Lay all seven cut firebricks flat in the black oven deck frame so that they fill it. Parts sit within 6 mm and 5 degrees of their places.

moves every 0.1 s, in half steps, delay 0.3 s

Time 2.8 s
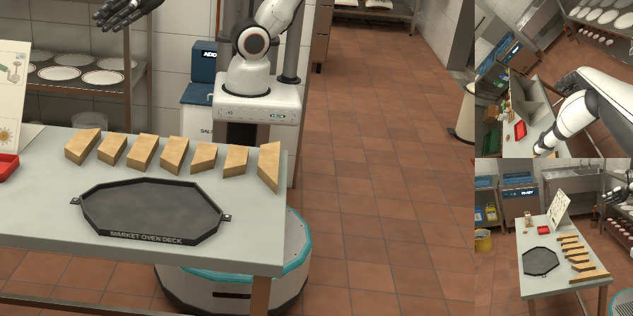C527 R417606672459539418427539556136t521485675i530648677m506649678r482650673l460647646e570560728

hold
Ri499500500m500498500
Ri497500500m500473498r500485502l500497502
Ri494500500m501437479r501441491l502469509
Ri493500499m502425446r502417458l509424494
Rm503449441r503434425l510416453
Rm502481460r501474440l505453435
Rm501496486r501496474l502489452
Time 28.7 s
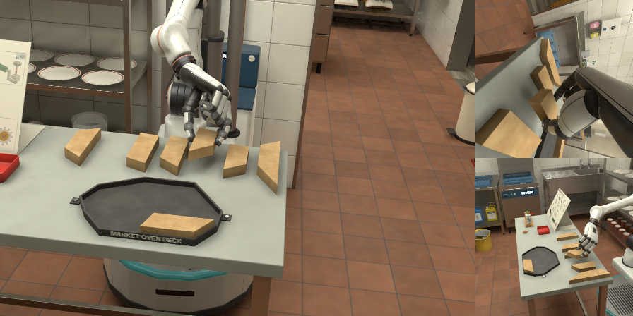C527 R489662590490575435599499483029t522532676i522602678m509564589r485561580l469559572e469601735

R473496443496536499500
R473496443496536501500
R475496442496534501500
R475496442494534500500t500525494i503474494
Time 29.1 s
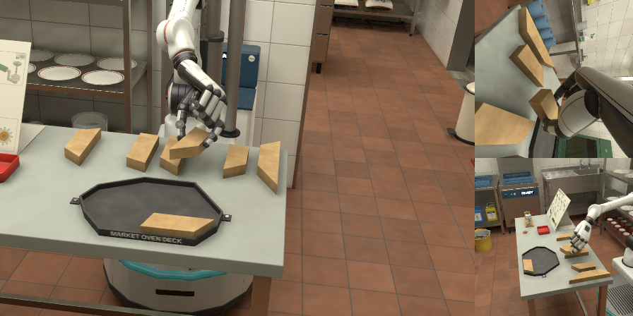C527 R482659577474576441590498457029t522532676i522602678m509564589r485561580l469559572e468600728

R475496442494534500500
R475496444496534501500
R475496444496534501500i503475494
R475496442494534502500t501524494
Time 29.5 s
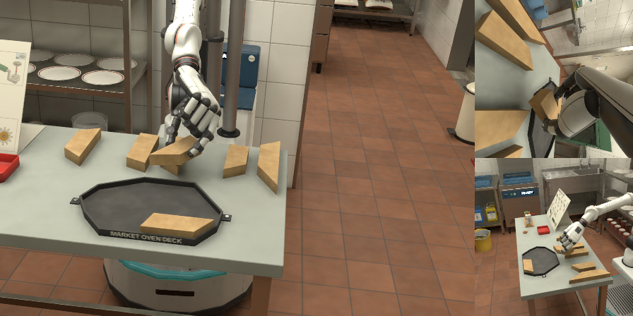C527 R475659565459576449576497435029t522532676i522602678m509564589r485561580l469559572e468599717

R475498442494534502500
R472498441494534502500
R470500442494534502500
R470500442495536503500
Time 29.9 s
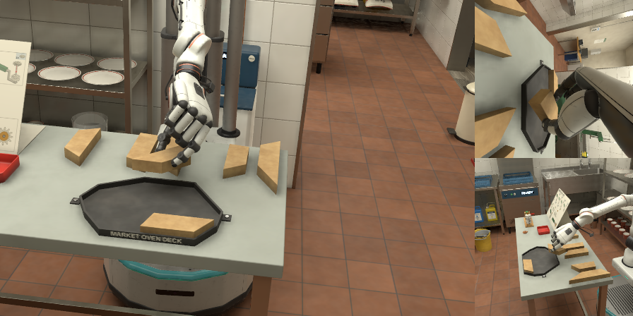C527 R469659553448576461556496417029t522532676i522602678m509564589r485561580l469559572e469600703

R472502439495536503500
R472502439495536503500
R470504442497534503500
R470506442497532503500
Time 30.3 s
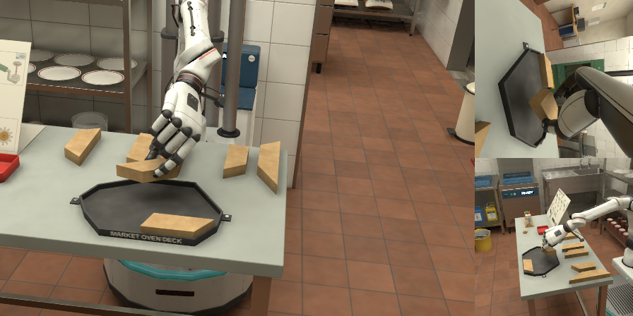C527 R462660540439576475531494405029t522532676i522602678m509564589r485561580l469559572e472605686

R471506445497532505500
R476506455497526505500
R483504465497520503500
R488502478497514503500
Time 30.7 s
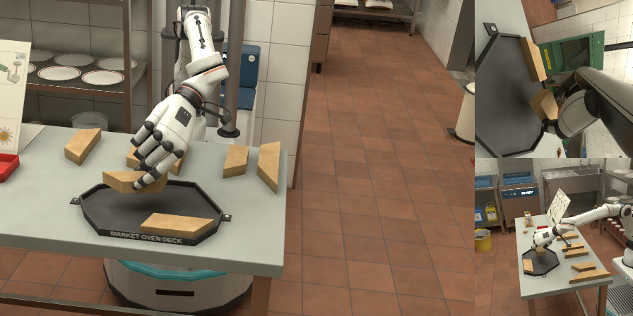C527 R455662528435576491505493400029t522532676i522602678m509564589r485561580l469559572e475615666

R496498491
hold
R499494502
hold
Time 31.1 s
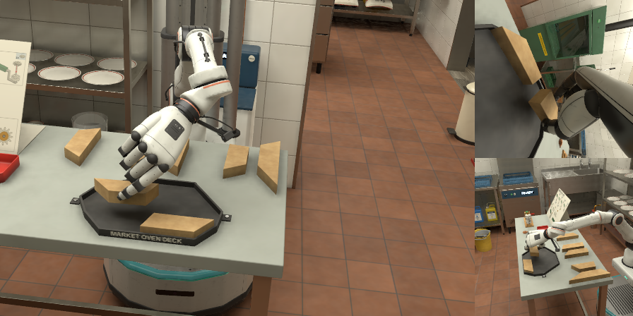C527 R452664521434575500491492401029t522532676i522602678m509564589r485561580l469559572e477623657

hold
hold
R499494504
hold
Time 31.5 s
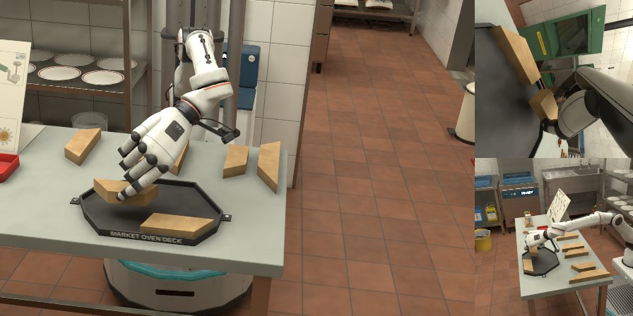C527 R452664521433574499491491401029t522532676i522602678m509564589r485561580l469559572e477622657

R499494502
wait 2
R498498484498500501500
R499500465496500501500
R497508457496502501500
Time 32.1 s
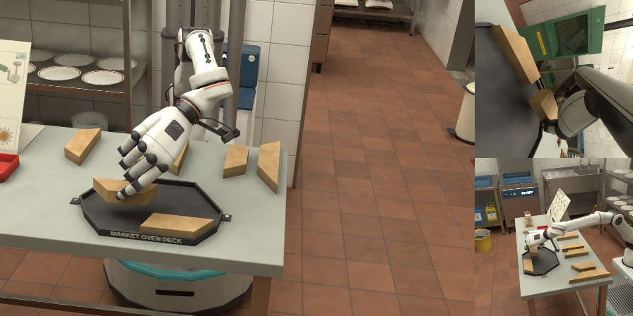C527 R452663521433574499492491401029t522532676i522602678m509564589r485561580l469559572e477622657

R498512461494502502500
R497518474
R498522486
R498522494
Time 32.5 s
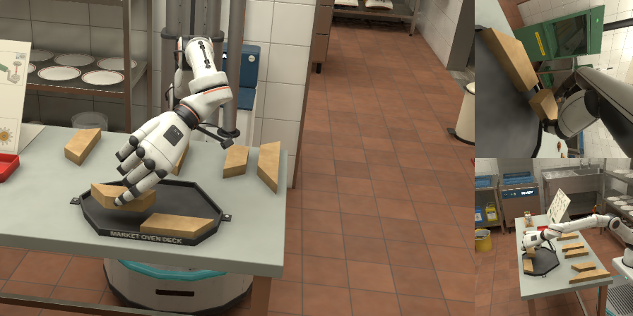C527 R451665514433574499490489401029t522532676i522602678m509564589r485561580l469559572e478631649

R499518498
R499512498
R499510498
R500510500
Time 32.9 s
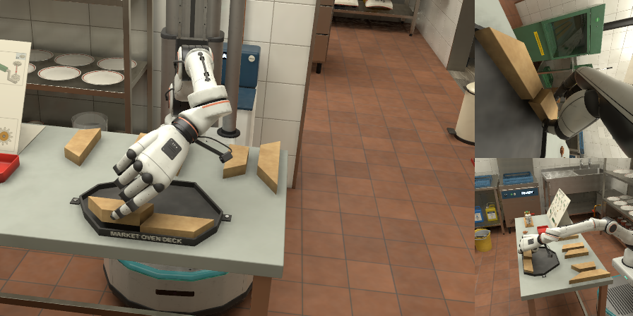C527 R451670510433574498490488401030t522532676i522602678m509564589r485561580l469559572e478633647

R501506502
hold
hold
R499498502
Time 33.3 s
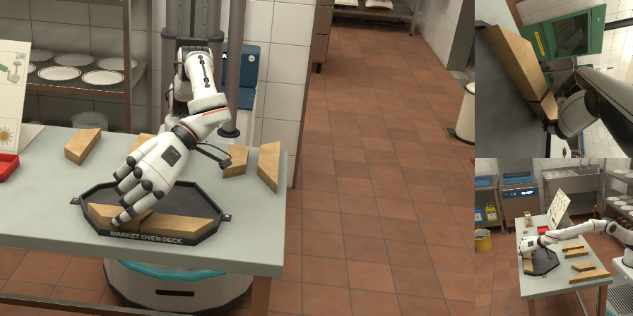C527 R451673510433574498490488401029t522532676i522602678m509564589r485561580l469559572e478633647

hold
Rt501519496i501481496
Rt500506499i500493499
R499498502t500499500i500501500
Rt500499500i501501500
Rt500498500i501501500
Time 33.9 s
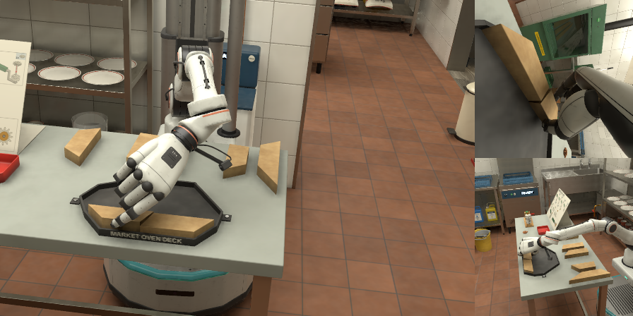C527 R451674510433574497491488401030t522531676i522603678m509564589r485561580l469559572e478633647

Rt500498500i500501500
Rt500496500i500503500
Ri500503500
Rt500497500m500499502r500499502l500499502
Ri499500500m500499508r501500505l499499502
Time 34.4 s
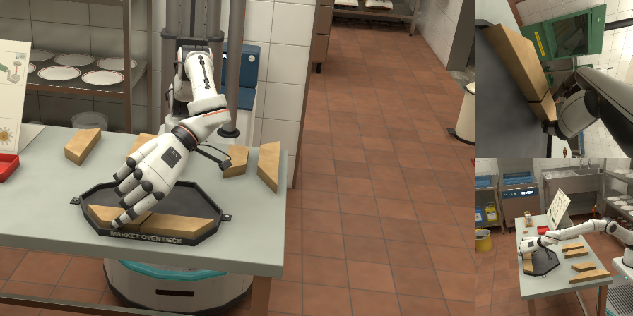C527 R451674510433574497491488401034t522529676i522606678m509564589r485561580l469559572e478633647

Rm500499508r501497508l500497507
Rm500500509r500499504l500499504
Rm500500508r500496506l502497505
R499498498r500497505l502498504
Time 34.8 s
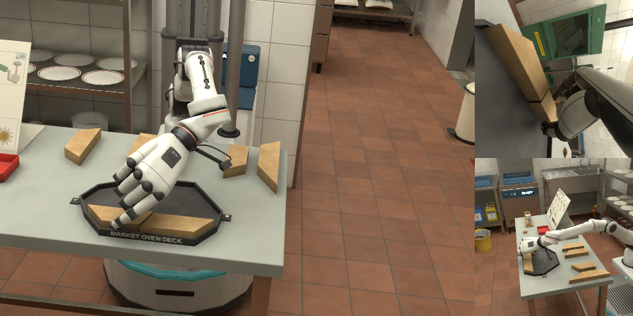C527 R451674510433574497491488401038t522525676i522608678m509562595r486561583l468558574e478633647

R498498494m500500503l502498504
R497496490r500500502l501500502
R497496490m500500501r500501502l500501502
R498496492
